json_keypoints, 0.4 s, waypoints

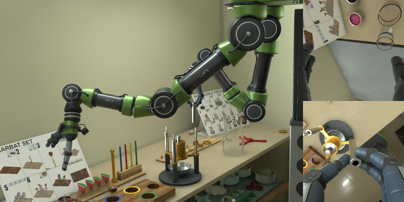R 412 -132 353, -3 -4 -100, -79 -61 4, 6, tips 0 -12 145, 12 11 146, -12 11 147. L 728 506 275, 47 14 -87, -80 49 -35, 126, tips 0 75 145, 12 -74 147, -12 -74 147. Base. Camera -213 1584 744, 44 -88 -20, -90 -43 -5
{"right": {"points": [414.9, -127.8, 472.8, 422.2, -124.2, 352.3, 401.3, -140.3, 353.5], "thumb": [0.0, -12.5, 144.8], "index": [11.5, 11.1, 146.1], "middle": [-11.5, 10.9, 146.9]}, "left": {"points": [671.8, 488.8, 380.0, 669.7, 541.5, 249.8, 786.4, 470.0, 300.9], "thumb": [0.0, 75.2, 145.4], "index": [11.5, -74.1, 146.5], "middle": [-11.5, -74.1, 146.5]}, "base": [0.0, 0.0, 0.000]}

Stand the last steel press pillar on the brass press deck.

{"right": {"points": [391.3, -80.8, 476.3, 393.9, -77.7, 356.0, 380.2, -92.2, 356.9], "thumb": [0.0, -2.7, 140.9], "index": [11.5, 4.9, 143.4], "middle": [-11.5, 0.9, 142.9]}, "left": {"points": [671.7, 488.9, 379.9, 669.6, 541.7, 249.7, 786.3, 470.1, 300.8]}}
